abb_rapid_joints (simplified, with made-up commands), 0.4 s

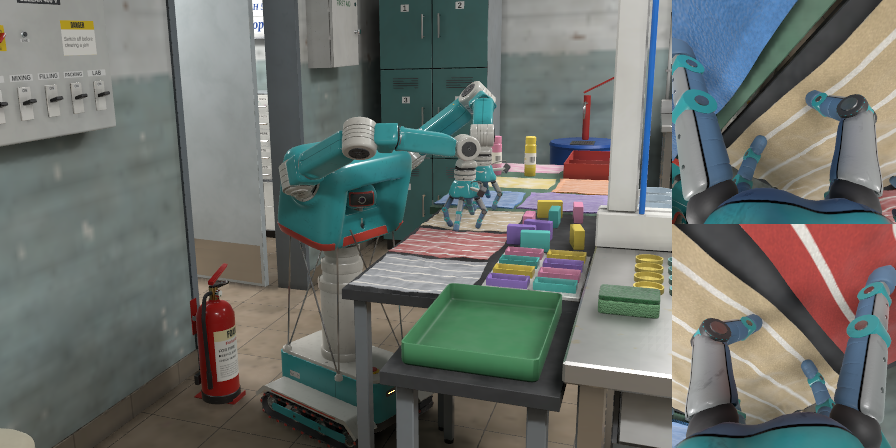R joints 127 36 -105 70 -55 80 30, 565 -86 16, -1 0 -100, -94 -35 1, 62, tips 0 -38 123, 92 0 113, 0 38 123, -95 0 110. L joints 139 46 -115 95 -50 69 78, 491 113 23, 0 1 -100, 94 34 0, 61, tips 0 38 123, 94 0 110, 0 -37 123, -96 0 109. Torso joints 189. Base. Camera 1691 -1742 509, -68 69 -24, 72 69 -3
T_ROB_R: MoveAbsJ [126.9,36.5,-104.8,70.0,-54.7,80.0,30.3], v10, fine, tool0;
T_ROB_R: g_MoveTo 61.8;
T_ROB_R: Set_thumb [0.0,-37.6,123.1];
T_ROB_R: Set_index [91.5,0.0,112.6];
T_ROB_R: Set_middle [0.0,37.6,123.0];
T_ROB_R: Set_ring [-94.8,0.0,109.8];
T_ROB_L: MoveAbsJ [138.7,46.2,-115.1,94.7,-49.5,69.4,77.8], v10, fine, tool0;
T_ROB_L: g_MoveTo 61.4;
T_ROB_L: Set_thumb [0.0,37.5,123.1];
T_ROB_L: Set_index [94.5,0.0,110.2];
T_ROB_L: Set_middle [0.0,-37.3,123.1];
T_ROB_L: Set_ring [-96.1,0.0,108.7];
Set_torso [188.8];
Set_base [0.0,0.0,0.0];

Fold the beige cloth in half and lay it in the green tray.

T_ROB_R: MoveAbsJ [126.7,36.5,-104.9,70.4,-54.9,79.6,30.5], v10, fine, tool0;
T_ROB_R: Set_thumb [0.0,-37.7,123.5];
T_ROB_R: Set_index [95.1,0.0,109.1];
T_ROB_R: Set_middle [0.0,38.0,123.0];
T_ROB_R: Set_ring [-96.9,0.0,107.8];
T_ROB_L: MoveAbsJ [138.5,46.3,-115.2,94.9,-49.8,69.0,77.9], v10, fine, tool0;
T_ROB_L: g_MoveTo 61.0;
T_ROB_L: Set_thumb [0.0,36.9,123.1];
T_ROB_L: Set_index [96.6,0.0,108.6];
T_ROB_L: Set_middle [0.0,-37.1,123.1];
T_ROB_L: Set_ring [-96.5,0.0,108.9];
